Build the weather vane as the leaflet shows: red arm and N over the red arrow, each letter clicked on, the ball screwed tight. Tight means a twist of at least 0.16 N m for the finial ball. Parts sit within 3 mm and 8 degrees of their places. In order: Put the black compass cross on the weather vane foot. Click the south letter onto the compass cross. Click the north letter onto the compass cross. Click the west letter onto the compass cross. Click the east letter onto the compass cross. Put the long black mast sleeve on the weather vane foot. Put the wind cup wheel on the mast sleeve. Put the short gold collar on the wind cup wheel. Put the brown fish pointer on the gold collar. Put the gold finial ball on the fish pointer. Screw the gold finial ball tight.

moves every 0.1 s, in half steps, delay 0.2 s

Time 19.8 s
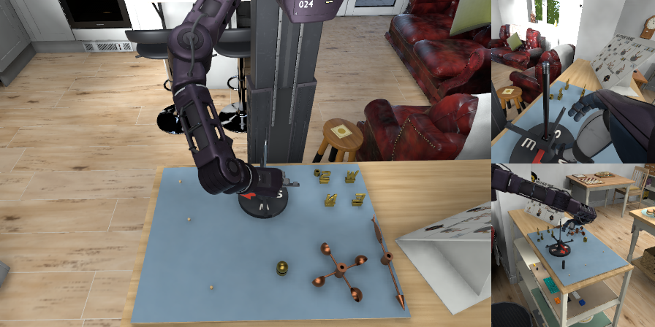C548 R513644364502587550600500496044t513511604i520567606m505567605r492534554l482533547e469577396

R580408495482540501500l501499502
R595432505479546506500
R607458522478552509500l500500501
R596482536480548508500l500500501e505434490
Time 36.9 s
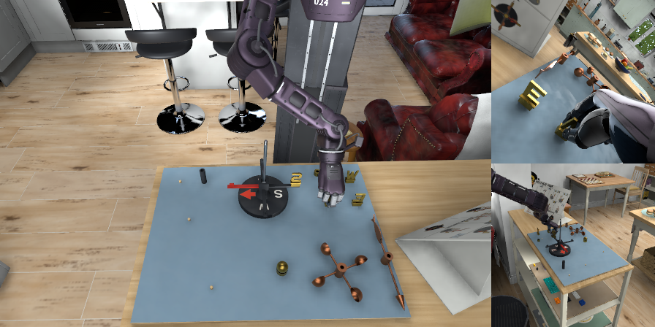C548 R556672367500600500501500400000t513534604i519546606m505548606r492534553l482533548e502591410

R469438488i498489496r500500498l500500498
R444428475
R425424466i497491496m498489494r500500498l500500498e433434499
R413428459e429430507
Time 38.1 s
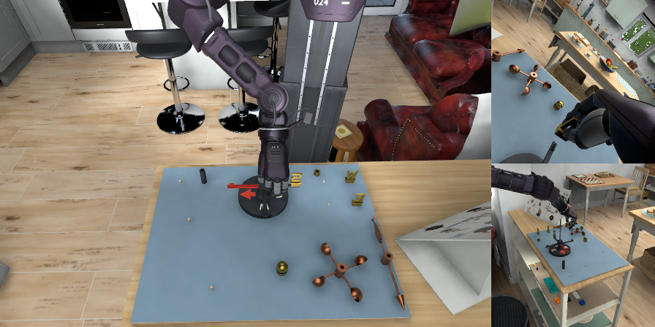C548 R512640354500600500501500400000t512534604i520544605m505546605r492535548l482534543e467562420

R427548578e444524571
R442546572e454520564
R458534556
R476520537
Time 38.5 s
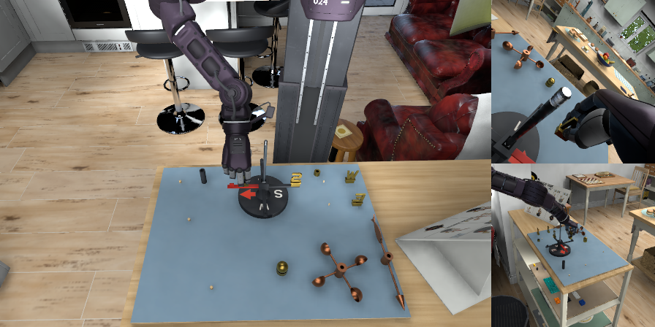C548 R495648368500600500501500400000t512534604i520544605m505546605r492536547l482535543e456566434

hold
hold
R502500499
hold
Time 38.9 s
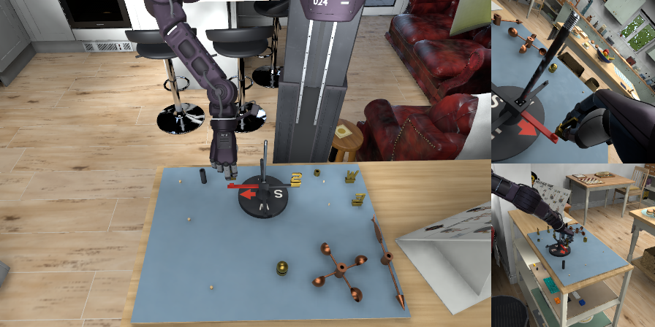C548 R490652374500600500501500400000t512534604i520544605m505546605r492536547l482535543e454568438

R502500501
R502504501496506499500
R502510501492510500500
R501512504490514501500
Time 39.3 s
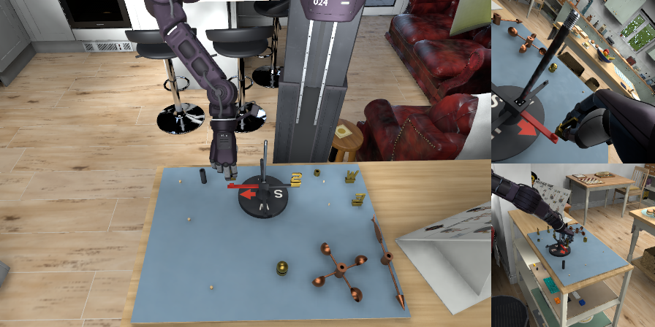C548 R490652374500600499500499400000t513534604i520544605m505546605r492536547l482535543e454569438

R501510504490512501500
R502510501494508500500
R502512501
R502516501
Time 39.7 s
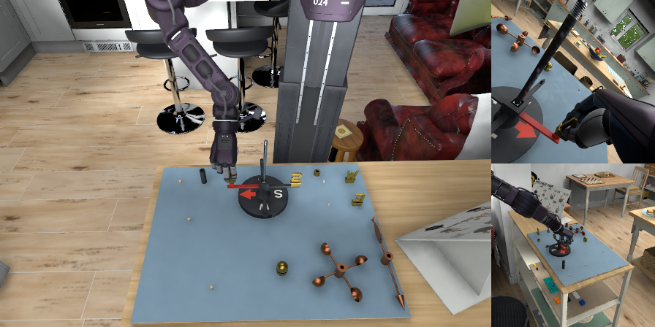C548 R490654374499600493493493401000t513533604i520544605m505546605r492536547l482535543e454573440

R502516501
R502510501
Rt504516493i497490496
hold
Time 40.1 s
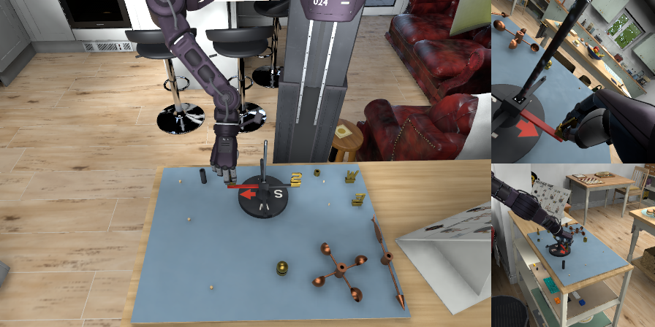C548 R490657374499600493492493401000t513533604i520544605m505546605r492536547l482535543e454575440

hold
R500506500501500496500
R498514501500498492500
R498518501500498492500
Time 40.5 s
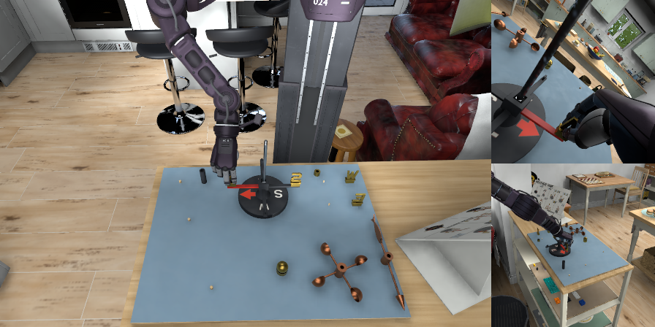C548 R490658374500600493492493401000t513533604i520544605m505546605r492536547l482535543e454575440

R499518502
R501518502
R501524502
hold
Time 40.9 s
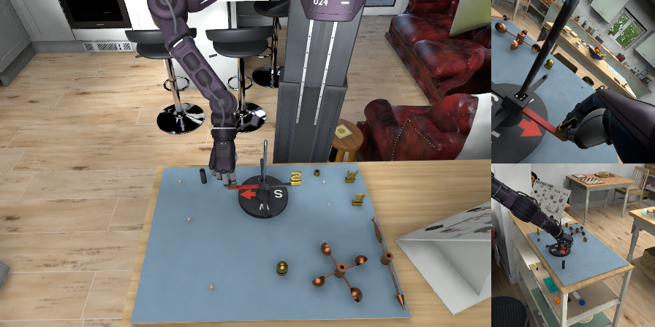C548 R490660374504600492493493401000t513534604i520544605m505546604r492536547l482535543e454577441

Rt502517493i497491496m499493496
R501506502
R501494502
R500488500502502508500
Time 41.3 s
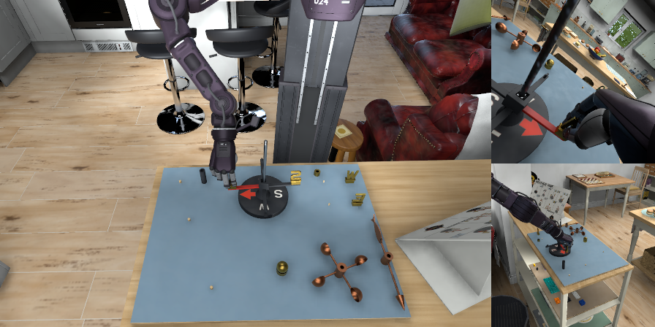C548 R490661374505600492493493401000t513534604i520544605m505546604r492536547l482535543e455577441

R502484501502502512500e503486489
R502488501499500511500
hold
hold
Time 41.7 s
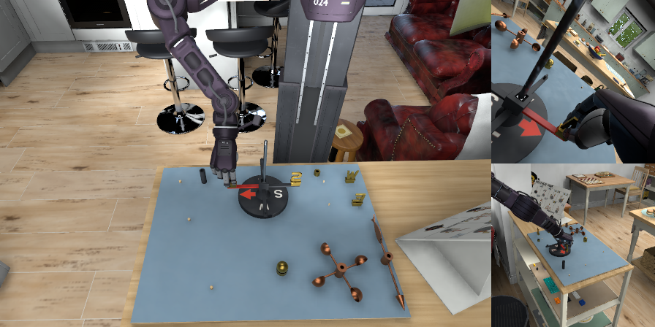C548 R490658374500600493492493401000t512534604i519545605m505546604r492536547l482535543e455575440

hold
R500498500500500500500t501508497i499495498m500496498
R500498500500498500500t499500500i500499500m500499500
R500496500500500500500t500498500i500502500m500502500
R501492502t500496500i500504500m500504500
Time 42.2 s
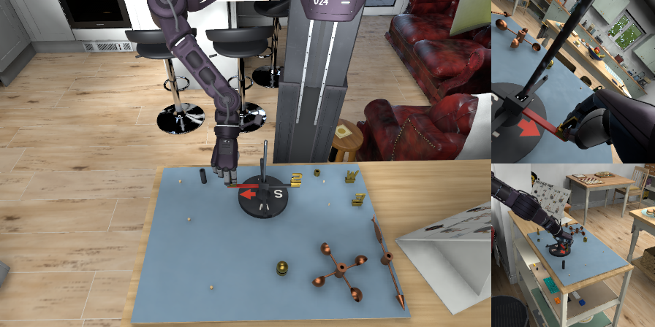C548 R490658374499600493493493400000t512533604i519545606m505546604r492536547l482535543e455575440

R501476502t500491500i501513500m500510500r500500501l500500501
R503460503t500491500i500511499r500499504l500498504
R506452507i500507500m500506501r500499503l500499503
R515456514t500498501r500498505l501498504
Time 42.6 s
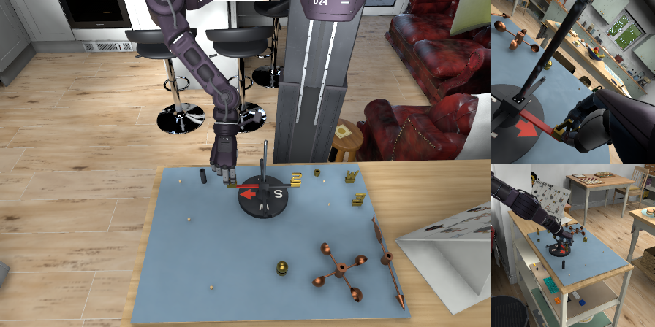C548 R490653374499600493493493401019t512524604i520556605m505555605r492535549l482534545e453573441

R531466541r500500503l501499503e489484514
R551476566r500501503l501499503
R572488581502498501500r500500502
R591496579504496501500i501499500r500499502l500500501
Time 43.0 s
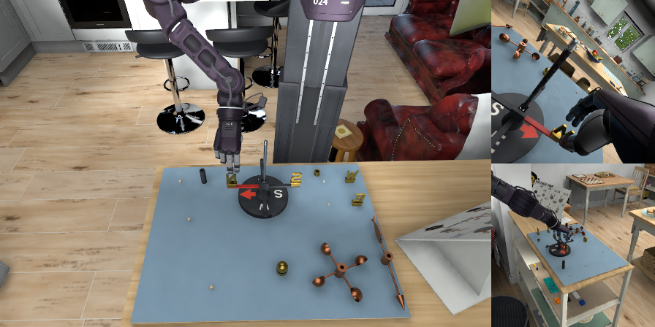C548 R497646383499600493493493401021t512523605i519557606m505556605r492535553l482533549e451570444

R608504560l500500501e533538459
R619510535504496499500e555544433
R625514513e574548419
R627516499504496499500e588550419
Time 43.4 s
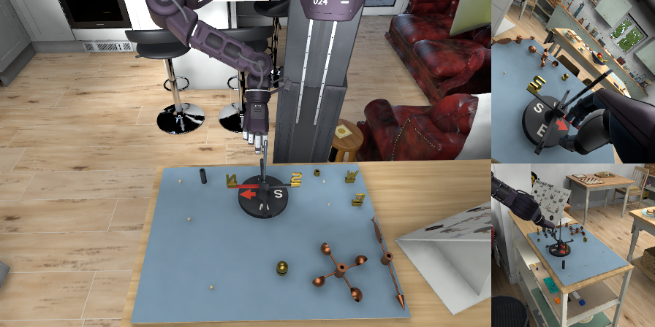C548 R516647394499600495495495400021t512523605i520556606m505556605r492534555l482533550e457577436

R629518492504496499500e602542417
R628518489504496501500e620508405
R627518485502496501500e631486406
R623518480502496499500e627488428
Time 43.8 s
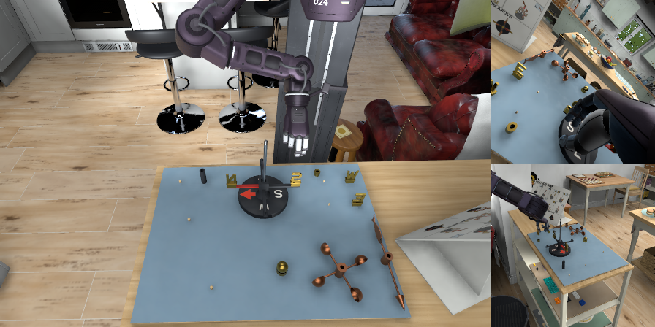C548 R542651393500600498498498400020t512523605i520556606m505556605r492534555l482533550e478584418

R622520482502496499500e619512458
R616520484502496499500e610522477
R593520489502496499500e587524491
R563520494e558518497
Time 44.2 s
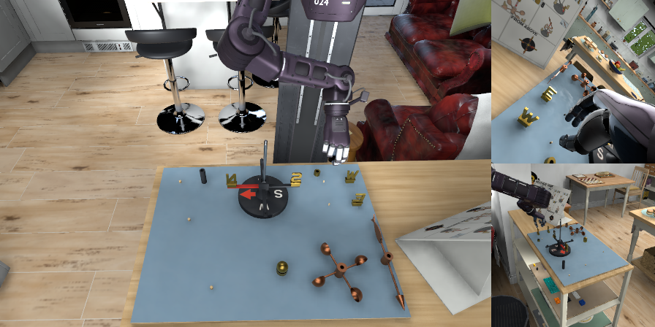C548 R569655388500600500500500400020t512523605i520556606m505556605r492534555l482533550e503585407

R530512497
R511504501
hold
hold
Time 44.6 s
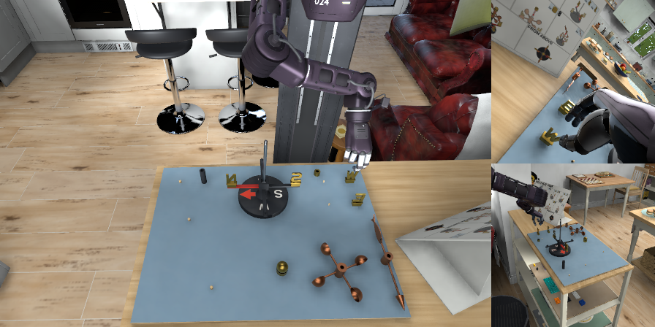C548 R575658387500600500501500400020t512523605i520556606m505556605r492534555l482533550e511588407

hold
R500518500i500499500m500499500
R500540500
R501556502
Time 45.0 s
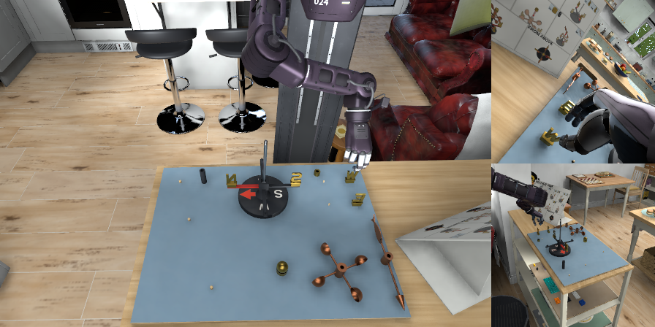C548 R574659387500600500501500400020t512523605i520556606m505556605r492534555l482533550e511588407

R503558503
R502550501e514524512
R501536502
R500520500
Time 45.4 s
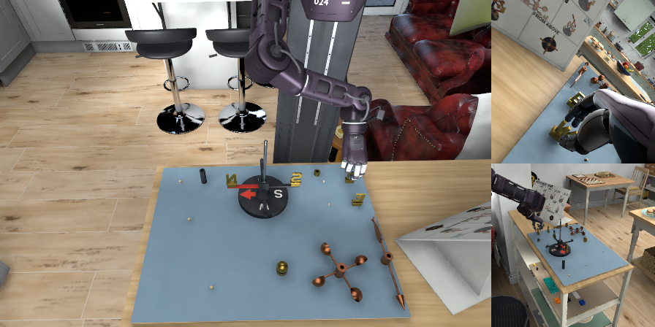C548 R575670387500600500501500400020t512523605i520555606m505555605r492534555l482533550e514595411

hold
hold
hold
Rt500508500i500494500m500495500
hold
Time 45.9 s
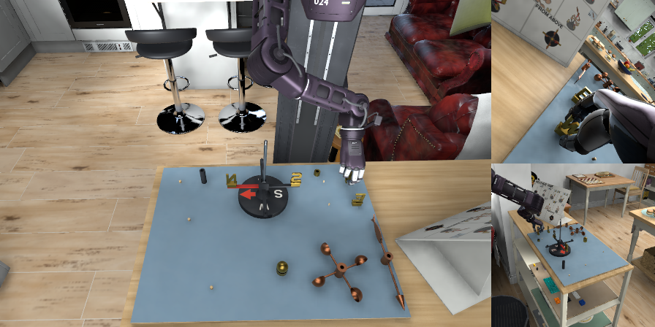C548 R574673387500600500501500400019t512523605i520555606m505555605r492534555l482533550e514596411

Ri500494500m500495500
Rt500507499i500493499m500494499
Rt500507500i500494500m500495500
Ri499494500m500495500
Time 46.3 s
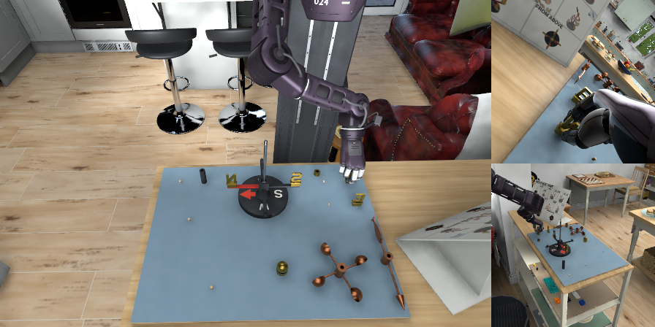C548 R574673387500600500501500400005t512531605i520548606m505549605r492534555l482533550e514596411

R501492502t501504498i499498499m500499499
R501480502500502500500t502511495i498495497m500496497r500500499l500500499
R489470493500510500500t502518491i498492495m500493495r500500497l500500498
R469468480500520500500t502519491i498492495m499491495l501500498
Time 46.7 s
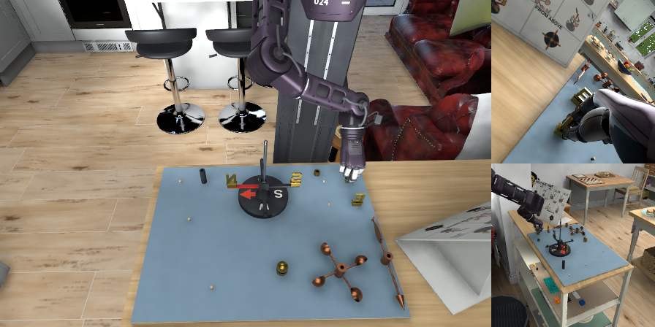C548 R574670387500600500500500400000t512533605i520545606m505548605r492534555l482533550e514595411

R445464464500534500500i498491496m499491496l501500498
R427462453500550500500t502517493r500500498l501500498e473456481
R419460445501562502500r500500498e492426467
R421462444501566502500r500500498l500500498e506414463
